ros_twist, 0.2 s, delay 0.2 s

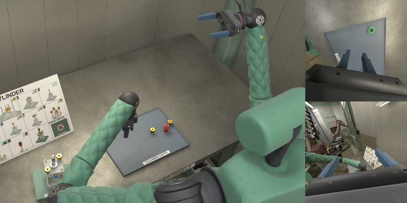R 731 -160 681, 7 99 -7, 100 -8 -6, 110. L 730 136 135, 0 0 -100, 97 -25 0, 36. Base. Camera -383 644 1656, 60 -33 -73, -37 -92 12

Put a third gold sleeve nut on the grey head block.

right_twist: {linear: {x: 0.001, y: -0.003, z: -0.001}, angular: {x: 0.00, y: 0.00, z: 0.00}}
right_gripper: {position: 0.110}
left_twist: {linear: {x: 0.071, y: -0.245, z: -0.078}, angular: {x: 0.01, y: -0.01, z: 0.99}}
left_gripper: {position: 0.036}
cmd_vel: {linear: {x: 0.000, y: 0.000}, angular: {z: 0.00}}
